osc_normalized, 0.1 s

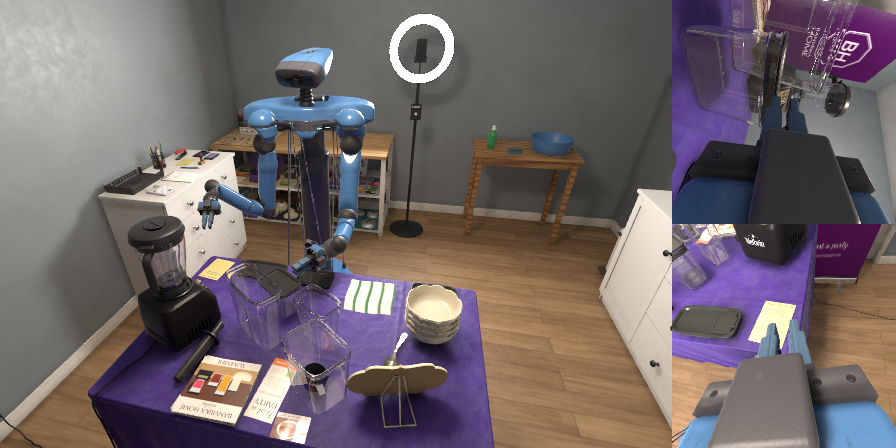R 417 -442 157, 87 10 -48, 11 -99 0, 16. L 711 18 140, 72 -69 -5, 4 -4 100, 11. Base. Camera 1869 262 1017, -86 -6 -50, -6 100 -2

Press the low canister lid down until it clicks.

[0.000, 0.000, 0.000, 0.000, 0.000, 0.000, 0.66, 0.020, -0.021, 0.056, 0.063, 0.066, 0.000, 1.00, 0.000, 0.000, 0.000]
